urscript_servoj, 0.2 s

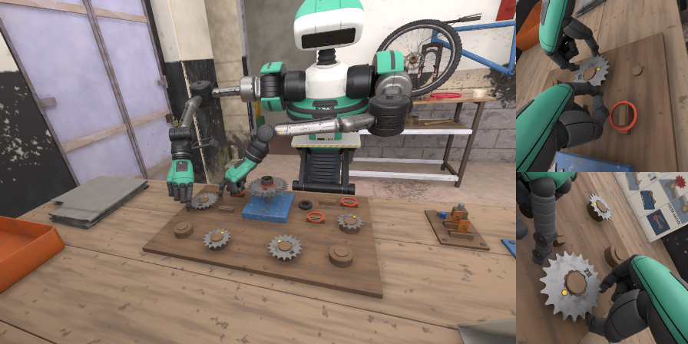R joints 114 84 -119 103 87 -36 -13, 528 -389 36, 10 -12 -99, 87 50 3, 21, tips 15 22 124, 16 71 125, 6 44 74, -10 40 66, -22 38 60. L joints 88 -4 -91 77 64 -54 26, 458 -240 33, -1 2 -100, -50 87 2, 0, tips 33 -78 94, 29 -110 121, 6 -40 64, -10 -38 59, -22 -37 54. Torso joints 215. Base. Camera 1054 43 421, -85 -31 -43, -29 95 -10
servoj([1.9894, 1.4602, -2.0850, 1.8033, 1.5271, -0.6221, -0.2245]) # right
rq_move(200) # right
set_thumb([0.015, 0.022, 0.124]) # right
set_index([0.016, 0.071, 0.125]) # right
set_middle([0.006, 0.044, 0.074]) # right
set_ring([-0.010, 0.040, 0.066]) # right
set_little([-0.022, 0.038, 0.060]) # right
servoj([1.5335, -0.0626, -1.5918, 1.3386, 1.1236, -0.9376, 0.4512]) # left
rq_move(255) # left
set_thumb([0.033, -0.078, 0.094]) # left
set_index([0.029, -0.110, 0.121]) # left
set_middle([0.006, -0.040, 0.064]) # left
set_ring([-0.010, -0.038, 0.059]) # left
set_little([-0.022, -0.037, 0.054]) # left
set_torso([0.215])
set_base([0.000, 0.000, 0.0000])

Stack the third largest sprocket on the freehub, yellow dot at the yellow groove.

servoj([1.9899, 1.4659, -2.0833, 1.8196, 1.5090, -0.6257, -0.2050]) # right
set_thumb([0.015, 0.023, 0.124]) # right
set_index([0.015, 0.072, 0.125]) # right
set_middle([0.006, 0.044, 0.075]) # right
set_little([-0.021, 0.038, 0.060]) # right
servoj([1.5330, -0.0799, -1.5885, 1.3127, 1.1284, -0.9364, 0.4398]) # left
set_ring([-0.010, -0.037, 0.059]) # left
